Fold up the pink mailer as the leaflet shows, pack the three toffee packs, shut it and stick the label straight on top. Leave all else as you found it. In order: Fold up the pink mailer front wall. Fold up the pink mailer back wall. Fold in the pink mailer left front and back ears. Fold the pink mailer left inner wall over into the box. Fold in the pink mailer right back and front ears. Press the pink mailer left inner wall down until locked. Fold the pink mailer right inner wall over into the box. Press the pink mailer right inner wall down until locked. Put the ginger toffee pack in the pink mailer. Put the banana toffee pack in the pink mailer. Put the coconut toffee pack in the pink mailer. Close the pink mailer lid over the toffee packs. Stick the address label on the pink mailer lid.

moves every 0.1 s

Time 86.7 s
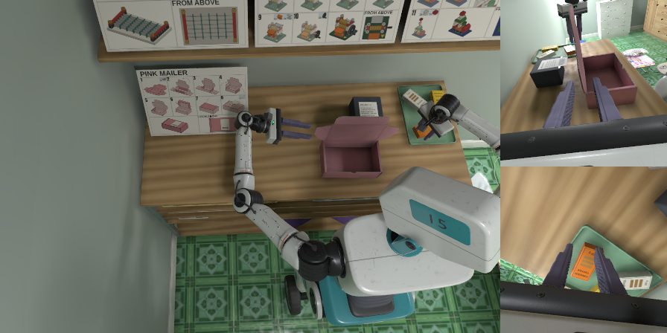C570 R673832409516598509451500587040e714765348 L555816403595531499499500400034e495800329

hold
R514500512500506500516
R527499524500513500532
R532499529500515500500
R530499526500514500500
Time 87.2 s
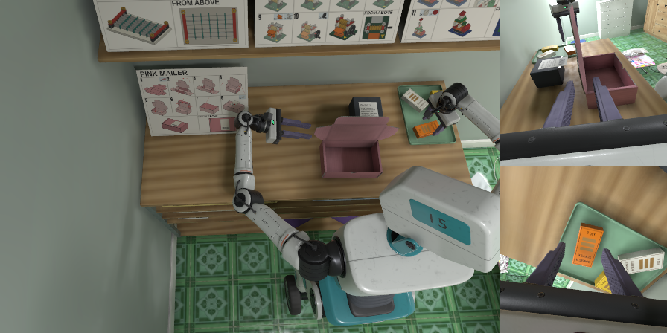C570 R684832418517598505468500595072e712765350 L555816403595531499499500400034e495800329

R519500516500509500500
hold
R500500501
hold
hold
hold
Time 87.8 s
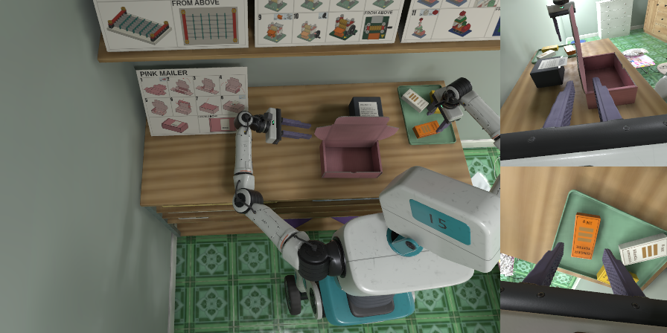C570 R687832421517598504473500596072e710765351 L555816403595531499499500400034e495800329

R501517501
R502533502500501500500
R503534502
R502526501
R501522500
